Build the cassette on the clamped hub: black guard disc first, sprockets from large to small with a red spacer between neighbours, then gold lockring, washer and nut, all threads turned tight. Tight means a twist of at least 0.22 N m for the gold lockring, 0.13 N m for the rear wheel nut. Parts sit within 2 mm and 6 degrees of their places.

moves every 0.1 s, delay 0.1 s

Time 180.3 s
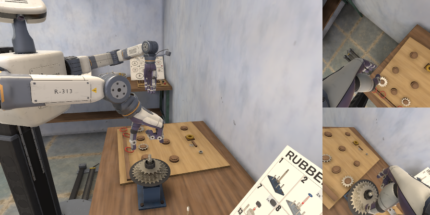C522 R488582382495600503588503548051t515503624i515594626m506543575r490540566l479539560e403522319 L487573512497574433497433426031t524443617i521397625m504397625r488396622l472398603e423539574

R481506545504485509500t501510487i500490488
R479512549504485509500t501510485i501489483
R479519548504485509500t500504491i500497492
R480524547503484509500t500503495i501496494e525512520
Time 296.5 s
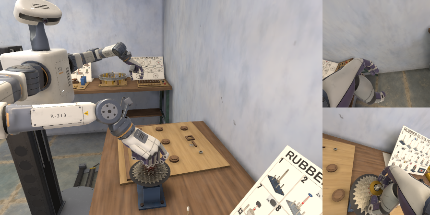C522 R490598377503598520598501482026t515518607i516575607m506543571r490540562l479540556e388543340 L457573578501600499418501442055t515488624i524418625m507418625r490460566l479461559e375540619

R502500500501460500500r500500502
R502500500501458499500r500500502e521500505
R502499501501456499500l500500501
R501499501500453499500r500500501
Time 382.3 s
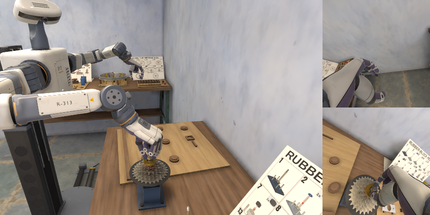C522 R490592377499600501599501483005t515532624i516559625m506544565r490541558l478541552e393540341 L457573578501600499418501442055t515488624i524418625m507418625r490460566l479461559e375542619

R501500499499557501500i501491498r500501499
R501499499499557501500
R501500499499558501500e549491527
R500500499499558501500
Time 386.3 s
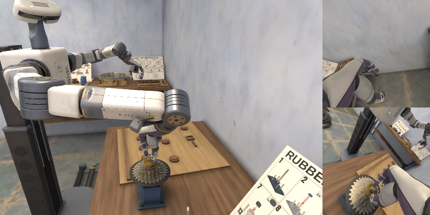C522 R489592377500600501443499582013t515527625i515566625m506543574r490541566l479539560e428537360 L457573578501600499418501442055t515488624i524418625m507418625r490460566l479461559e375541619

R500500500500534500500
R500500499500543500500t500506500i500495500
R500500499500543500500t501504499i500497499
R500500500500535500500t502507498i501493497m500500498r500500498l500501498
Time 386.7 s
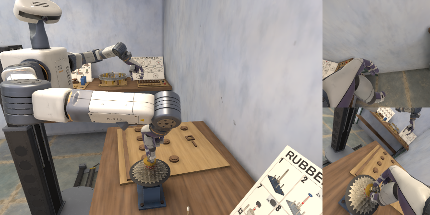C522 R490592378500600500475500597007t514530625i515561627m506543574r490541566l479539560e420538353 L457573578501600499418501442055t515488624i524418625m507418625r490460566l479461559e375541619

R501499500501529500500t502510497i502488496m501500497r500500497l501500497
R501500500500536500500t502510497i502488496
R501500500500548500500t501507498i501493498m500500497r500500497l501500497
R500499499500553500500t500504499i500496499m500500497r500500497
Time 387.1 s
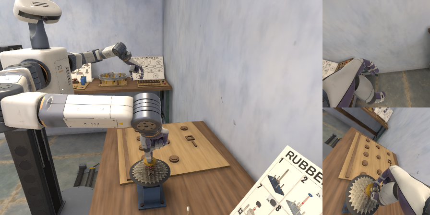C522 R490592378499600500522500597004t515532624i516559625m507543572r490540564l479539557e408539346 L457573578501600499418500442055t515488624i524418625m507418625r490460566l479461559e375541619

R501499499500550499500m500500497l500500498
R501500499500548499500t501505499i501494498m500500497r500500497l500500498
R501500500500545500500t500507498i501492497m500500497
R501500500501543500500t501509497i502491497m500500497r500501497l500501498
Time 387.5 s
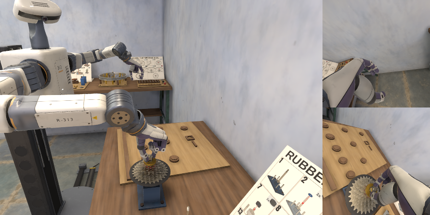C522 R490592377499600500580501560005t515532624i516560626m507544569r490540561l479539555e394540341 L457573578501600499418501442055t515488624i524418625m507418625r490460566l479461559e375541619

R501500499500544500500t501510497i502491497m500500497l500501498
R501500499500544500500t502511497i502491497m500500497
R500500499500546500500r499501498l500501498
R501500499500550500500m500501498
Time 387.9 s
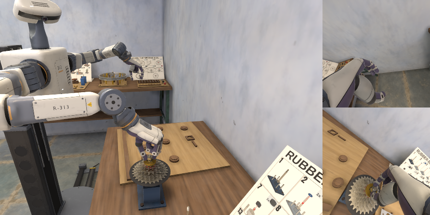C522 R490592377499600501600501505005t514532624i517559625m507544565r490541558l479540552e391540340 L457573578501600499418501442055t515488624i524418625m507418625r490460566l479461559e375541619

R501500499499554500500
R501500499499556501500
R501500499499558501500i500491497r500502499l500501500e546484522
R501500499500559501500
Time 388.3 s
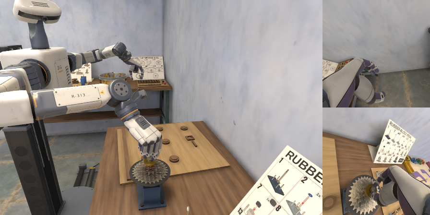C522 R490592377500600501579501439005t514531624i517559625m507545563r490542556l478541551e402539344 L457573578501600499418501442055t515488624i524418625m507418625r490460566l479461559e375541619

R500499499499559501500e548486529
R500501499499558502500
R500500499499552502500t504512496i501492497
R500500499500532502500e521498517
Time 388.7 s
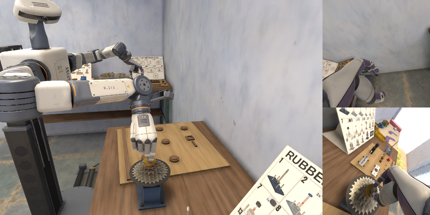C522 R490592377501600501511501401006t513531624i516558625m507545563r490543556l478542551e420535353 L457573578501600499418501442055t515488624i524418625m507418625r490460566l479461559e375542619

R500500499500513501500
hold
hold
hold
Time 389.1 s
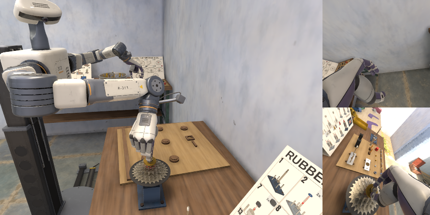C522 R490592377501600500483501401006t513531624i516558625m507545563r490543556l478542551e425534357 L457573578501600499418501442055t515488624i524418625m507418625r490460566l479461559e375542619

R501500499500488501500t504511497i501494498
R501500499500475501500t502505499i500497499
R501500499500459500500t500499500i500501500
R501500499501448500500t499497500i500502500
